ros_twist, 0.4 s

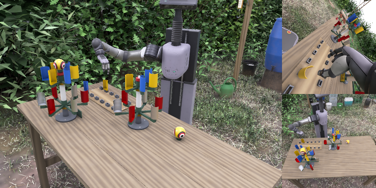R 268 -417 170, 0 1 -100, 52 86 1, 35, tips 13 6 104, 13 72 106, 6 37 63, -8 34 56. Base. Camera 1550 430 686, -83 -38 -41, -42 91 2

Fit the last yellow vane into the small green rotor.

twist: {linear: {x: -0.022, y: -0.029, z: -0.085}, angular: {x: 0.00, y: -0.01, z: 0.17}}
gripper: {position: 0.035}
thumb: {thumb_x: 0.000, thumb_y: 0.000, thumb_z: 0.000}
index: {index_x: 0.000, index_y: 0.000, index_z: 0.000}
middle: {middle_x: 0.000, middle_y: 0.000, middle_z: 0.000}
ring: {ring_x: 0.000, ring_y: 0.000, ring_z: 0.000}
cmd_vel: {linear: {x: 0.000, y: 0.000}, angular: {z: 0.000}}
